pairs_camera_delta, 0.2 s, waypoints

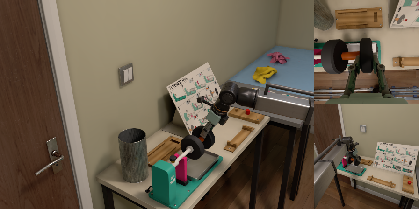R 212 120 1408, -29 71 64, 61 -37 70, 30. Camera 915, -5 -89 -45

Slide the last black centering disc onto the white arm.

position x=+0 y=+0 z=+0 rotation rx=+0.0 ry=-0.1 rz=+0.1 grip=+16
